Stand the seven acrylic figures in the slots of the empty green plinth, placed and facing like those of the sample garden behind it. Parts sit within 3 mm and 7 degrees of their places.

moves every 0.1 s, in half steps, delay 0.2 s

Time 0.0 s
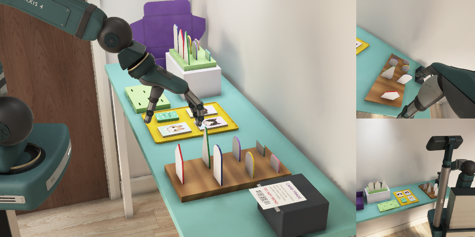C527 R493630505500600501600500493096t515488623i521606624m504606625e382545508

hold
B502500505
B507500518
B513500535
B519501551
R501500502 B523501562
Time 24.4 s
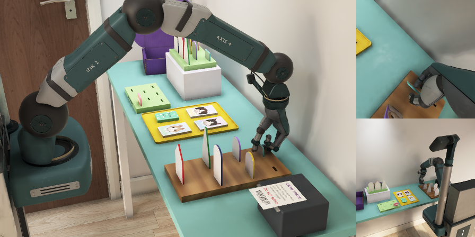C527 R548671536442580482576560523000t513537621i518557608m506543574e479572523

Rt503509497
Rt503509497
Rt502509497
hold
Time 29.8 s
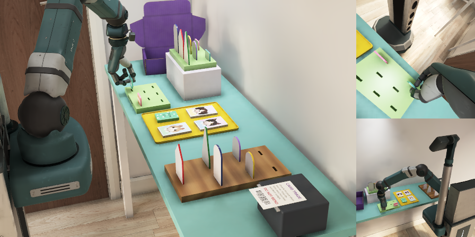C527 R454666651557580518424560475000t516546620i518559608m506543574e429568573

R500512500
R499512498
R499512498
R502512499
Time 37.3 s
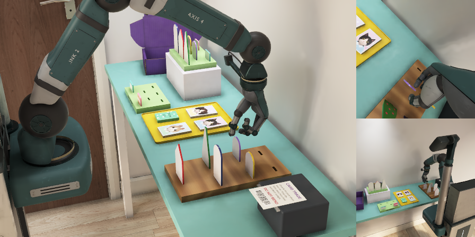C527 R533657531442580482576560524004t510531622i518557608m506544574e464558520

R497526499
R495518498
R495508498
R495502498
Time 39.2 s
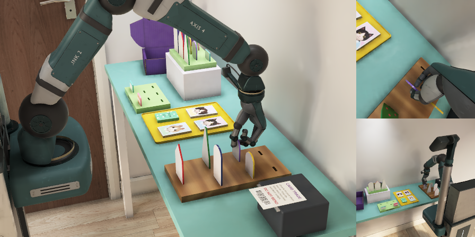C527 R532663531442580482576560524000t515545620i518558608m506544574e465559520

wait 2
R500496500
R500488500
R500468500
R499452503500498500500
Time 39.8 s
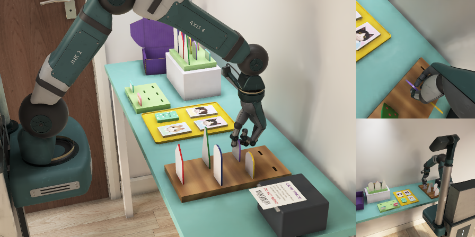C527 R532662531442580482576560524000t515546620i518559608m506544574e465559520

R493450513500490500500
R485458528500480500500
R471474550500464500500
R458490572500448500500
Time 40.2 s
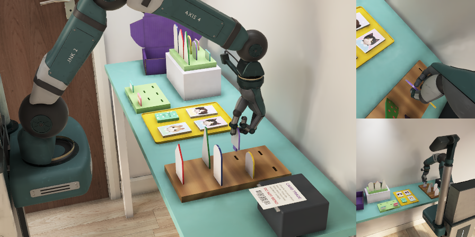C527 R530652534444580478574560530000t515546620i518559608m506544574e460556521

R447498591500434500500
R439500602500424500500
R435500604500420500500
R434500605500420500500
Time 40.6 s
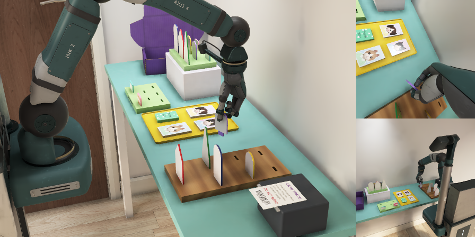C527 R520651551460580455553560560000t515546620i518559608m506544574e454553528

R434500605500422500500
R434500605500422500500
R435500602500422500500
R434502600500420500500
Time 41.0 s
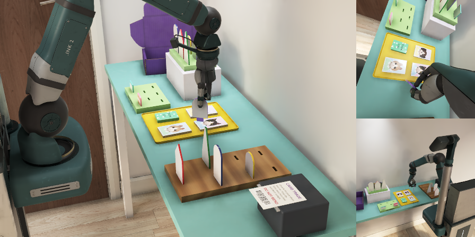C527 R508651573493580440510560579000t515546620i518559608m506544574e447552536

R434502600500420500500
R433500598498420501500
R435500597500422500500
R436502596500422500500
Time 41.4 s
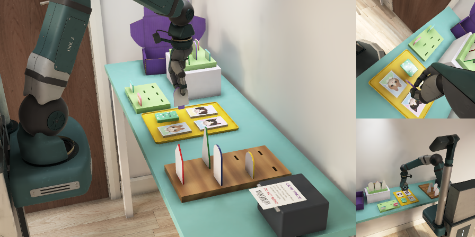C527 R495651595527580446464560571000t515546620i518559608m506544574e442553544

R436500596500420500500
R436502596500420500500
R439500593500422500500
R441500592500422500500
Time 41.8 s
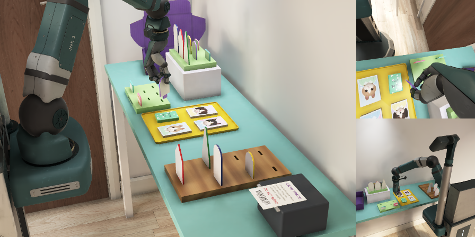C527 R482651617553580471430560539000t515546620i518559608m506544574e438556553

R442500589500422500500
R444500586502426499500
R457500571502438499500
R469500554500452500500
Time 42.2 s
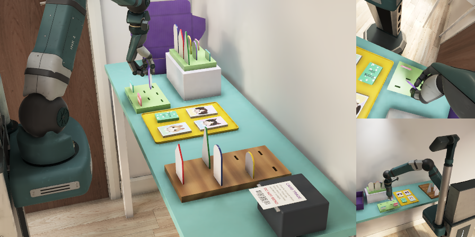C527 R470651638560580504420560494000t515546620i518559608m506544574e433561563

R481500534500472500500
R490500516502486499500
R497500504
R500500500
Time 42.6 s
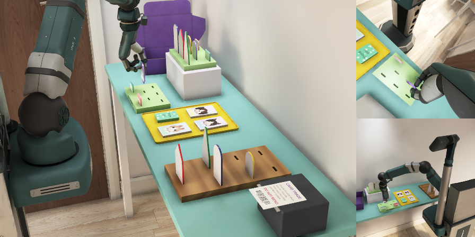C527 R465651647557580519424560475000t515546620i518559608m506544574e432564567

hold
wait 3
R502502499500502500500
R503510501
R503518501500504500500
